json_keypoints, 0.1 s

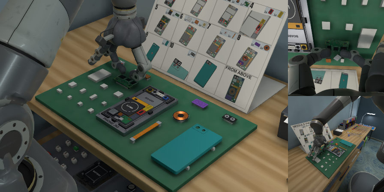R 575 349 41, -1 0 -100, -10 100 0, 22, tips 0 -24 158, 30 120 161, 0 21 160, -30 125 157. Base. Camera -72 -533 692, 52 65 -55, 77 -63 -2
{"arm": {"points": [575.7, 349.2, 161.1, 577.1, 328.2, 41.2, 573.1, 369.6, 41.1], "thumb": [0.0, -24.3, 158.0], "index": [30.3, 120.3, 160.9], "middle": [0.0, 20.6, 159.9], "ring": [-30.3, 124.9, 156.8]}, "base": [0.0, 0.0, 0.000]}

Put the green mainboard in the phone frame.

{"arm": {"points": [576.4, 350.1, 149.9, 577.8, 329.1, 30.0, 573.8, 370.5, 29.9], "thumb": [0.0, -24.0, 158.2], "index": [30.3, 125.2, 157.0], "middle": [0.0, 20.9, 160.0], "ring": [-30.3, 125.0, 156.9]}, "base": [-0.1, 0.0, 0.000]}
